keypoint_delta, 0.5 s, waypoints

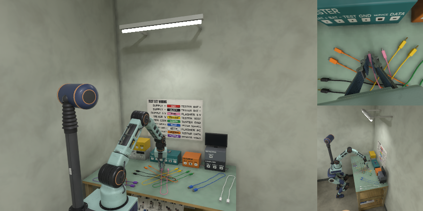R 6 743 1505, 4 96 28, 99 0 -12, 10. Base. Camera 1510, 0 15 99, 100 3 0

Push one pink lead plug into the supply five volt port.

R505332464517500500497500497
